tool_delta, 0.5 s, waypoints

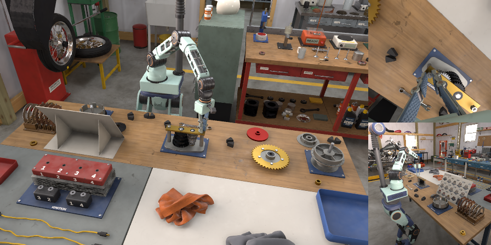R 129 962 1307, -1 100 0, -72 0 -69, 16. Base. Camera 1111, 2 58 82, 100 -3 0

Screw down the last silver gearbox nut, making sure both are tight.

R500500500499500620484 B500500500
